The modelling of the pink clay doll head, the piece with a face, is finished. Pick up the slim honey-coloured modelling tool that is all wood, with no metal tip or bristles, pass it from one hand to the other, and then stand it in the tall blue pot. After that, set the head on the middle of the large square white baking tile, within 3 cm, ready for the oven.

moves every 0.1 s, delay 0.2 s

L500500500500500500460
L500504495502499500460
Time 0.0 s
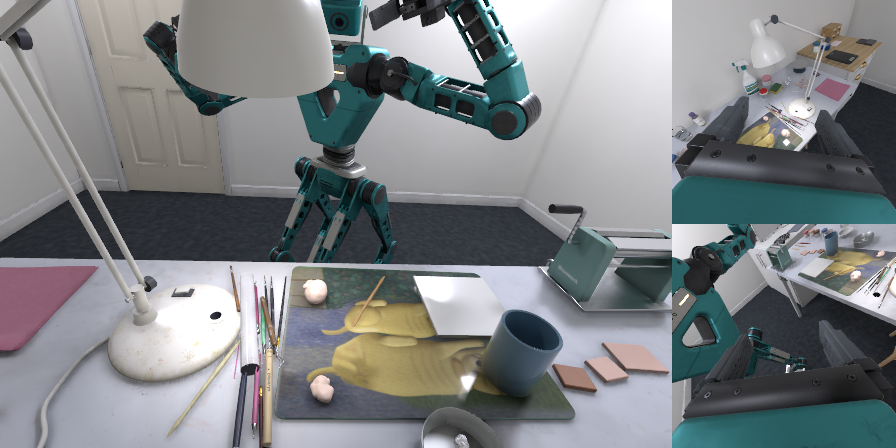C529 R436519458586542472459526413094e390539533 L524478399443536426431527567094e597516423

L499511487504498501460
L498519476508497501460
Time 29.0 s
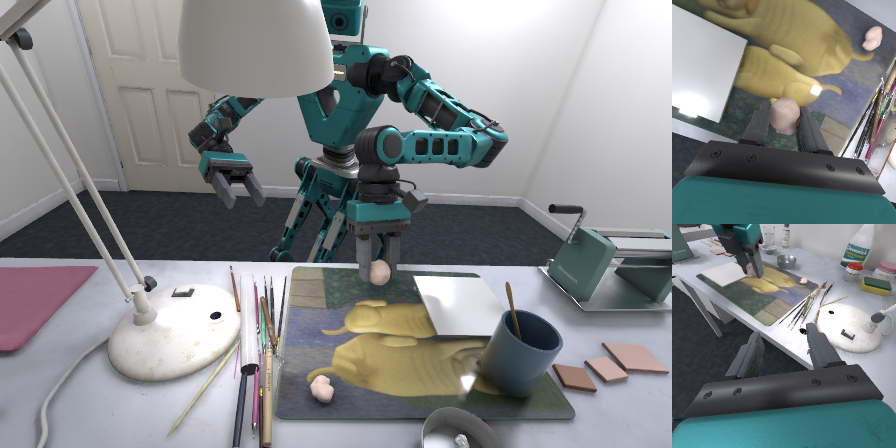C529 R460565391560540430433477429060e413547502 L531578354510595469405500469038e584528415

L553504500500495500500
L552504500500496500500
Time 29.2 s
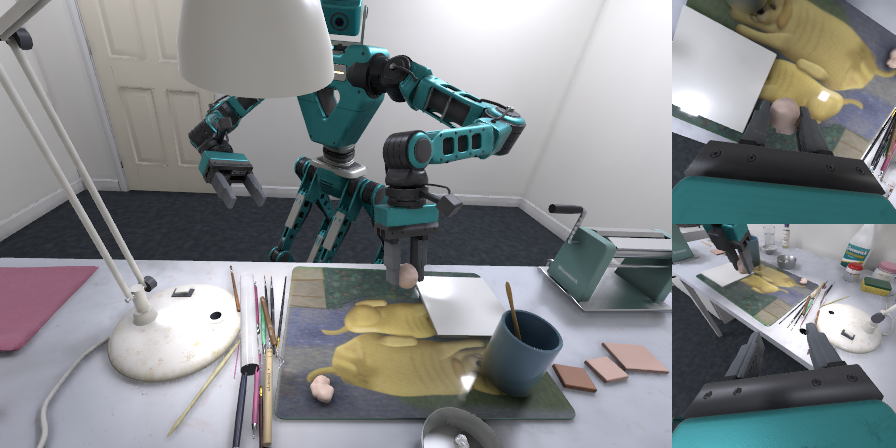C529 R460565391560540430433477429060e413547502 L543579354511595469406500466038e592520419

L549504500501496500500
L539503500501496500500
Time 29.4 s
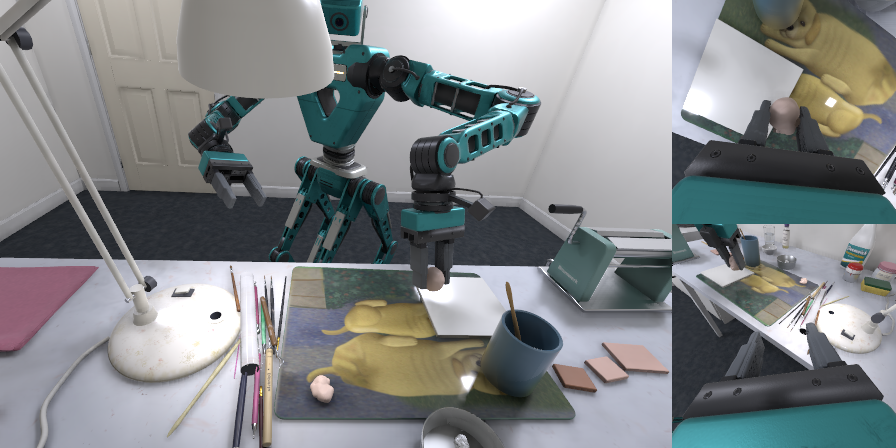C529 R460565391560540430433477429060e413547502 L554580355512595470407500462038e598510423

L527502500500497500500
L514501500
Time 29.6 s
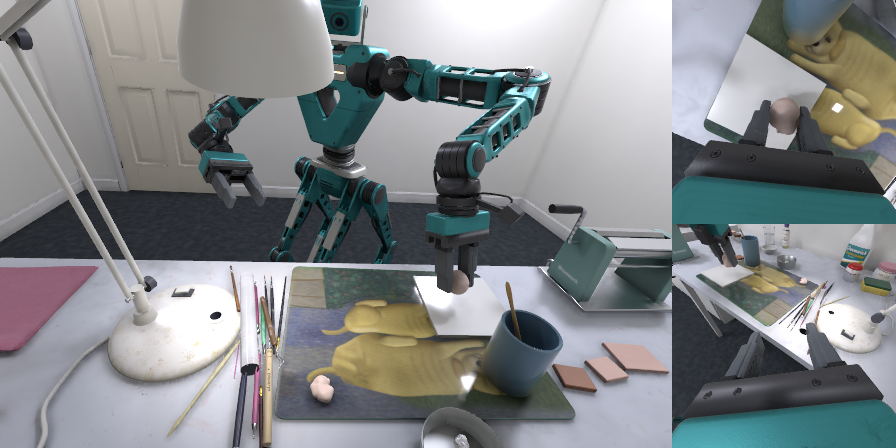C529 R460565391560540430433477429060e413547502 L563581355513595471409500460038e600503425

L504500500500500499497
L500499500500500499496
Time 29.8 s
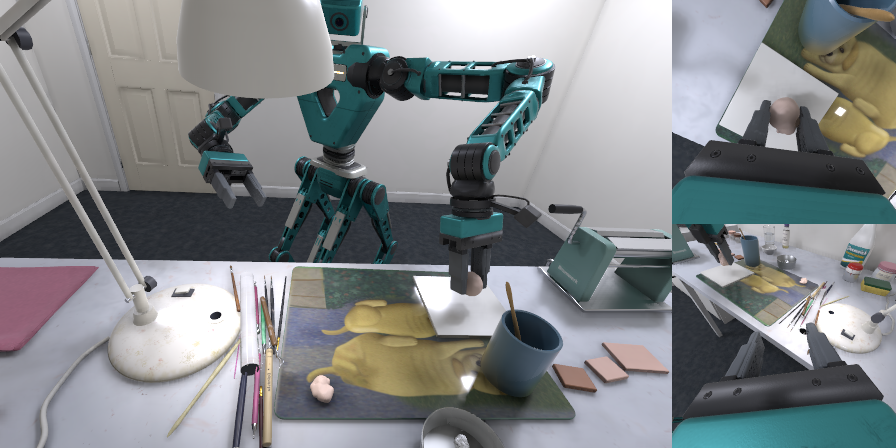C529 R460565391560540430433477429060e413547502 L567581355513595471409499459038e600500425

L500500500500500500509
L500500500500500500497
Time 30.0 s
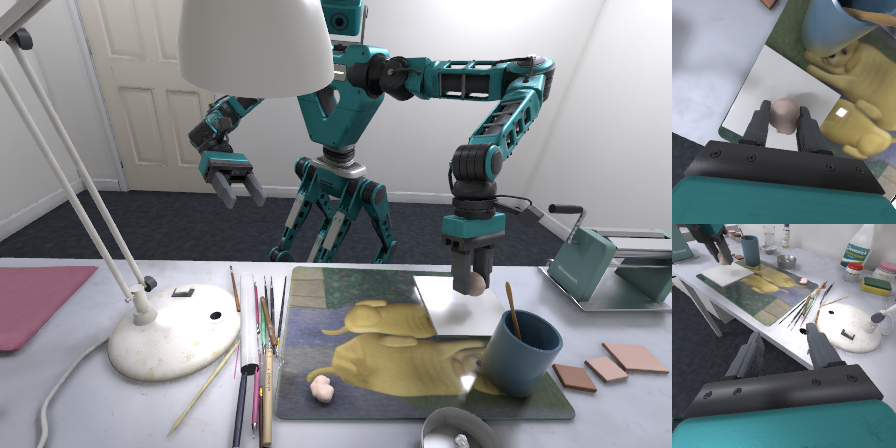C529 R460565391560540430433477429060e413547502 L567581355514595471409500459036e600500425

hold
hold
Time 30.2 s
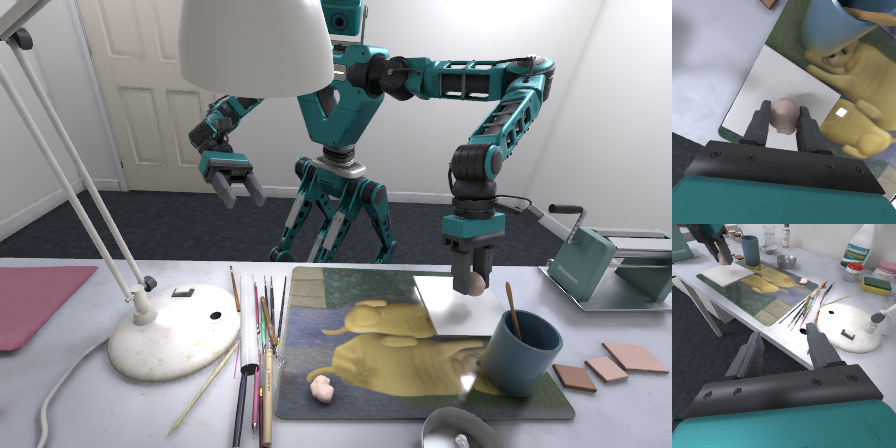C529 R460565391560540430433477429060e413547502 L567581355514595471409500459037e600500425

L500508501
L500517501
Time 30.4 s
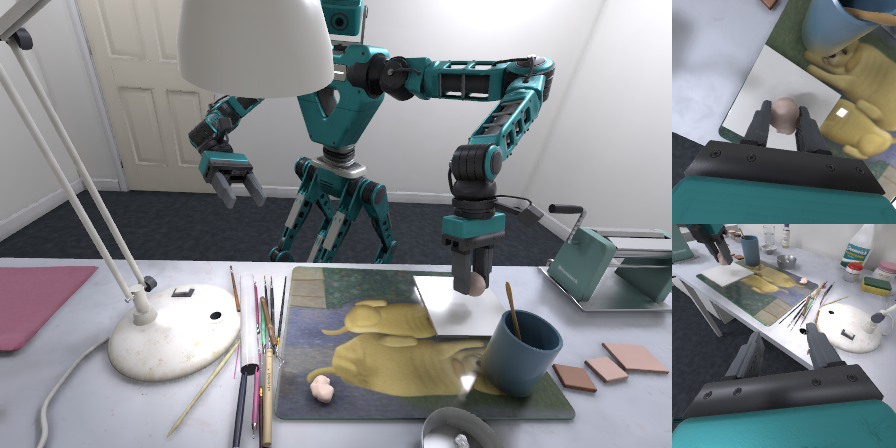C529 R460565391560540430433477429060e413547502 L567581355514595471409500458035e600500425

L500518501
L500514501500500500496
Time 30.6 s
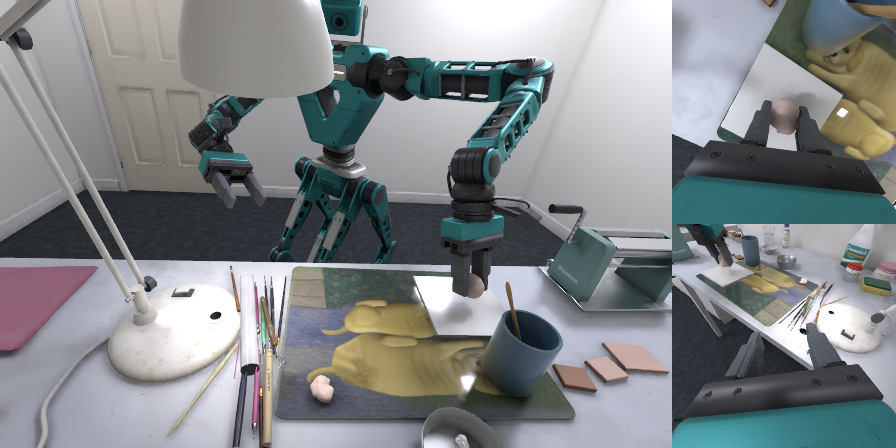C529 R460565391560540430433477429060e413547502 L567585355514595471409500459035e600502425

L500507500500500500509
L500502500500500500497
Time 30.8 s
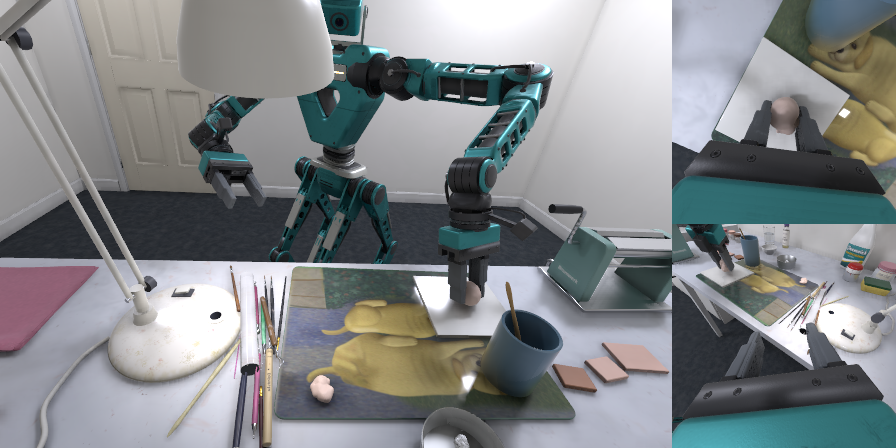C529 R460565391560540430433477429060e413547502 L567588355514595471409500459034e600504424

L500500500500500500509
hold
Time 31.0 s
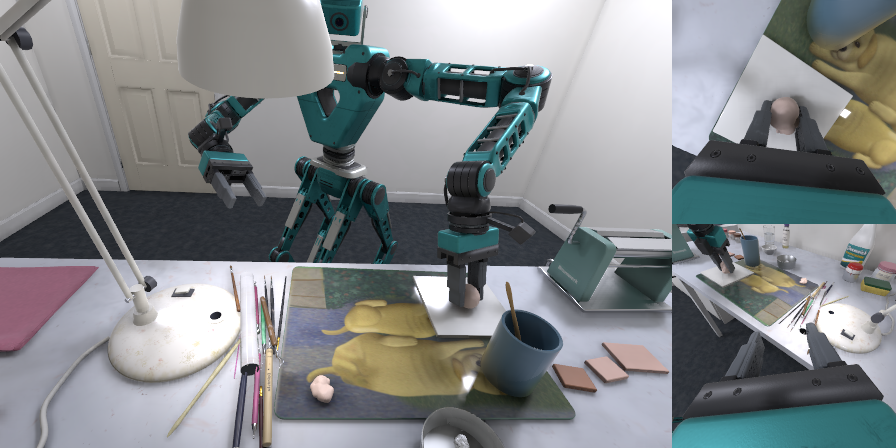C529 R460565391560540430433477429060e413547502 L567589355514595471409500459035e599504424

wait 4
L500501500500500500518
hold
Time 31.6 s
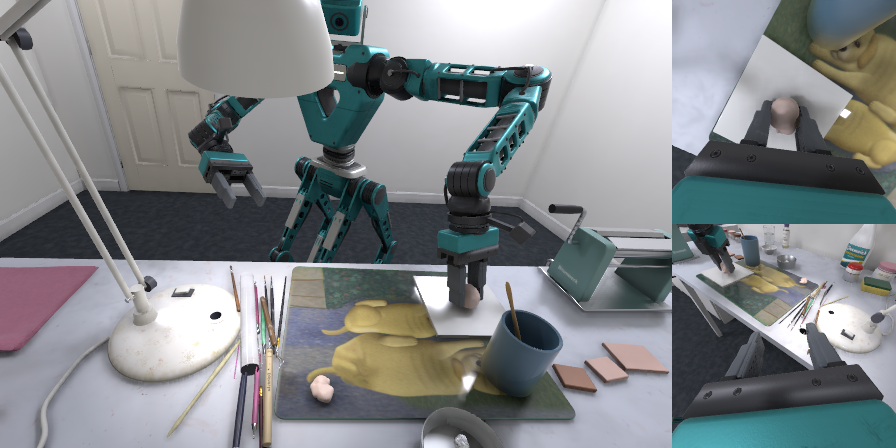C529 R460565391560540430433477429060e413547502 L567589355514595471409500459035e599504424

hold
hold
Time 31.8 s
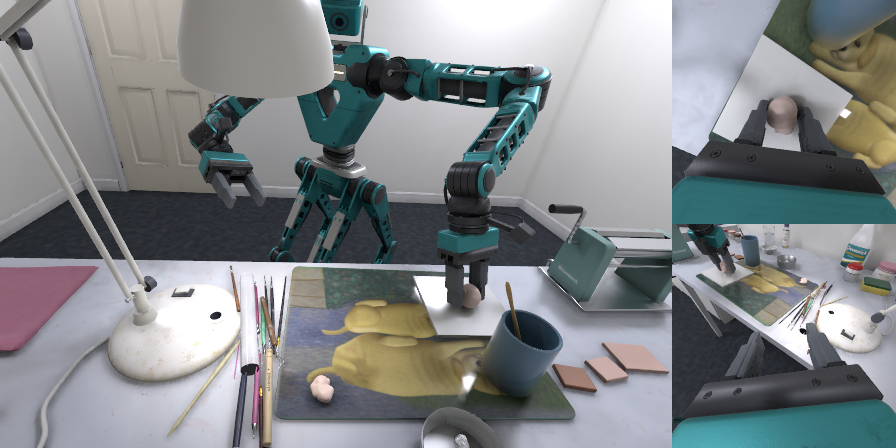C529 R460565391560540430433477429060e413547502 L567589355514595471409500459053e599505424

L500495501
L500486501
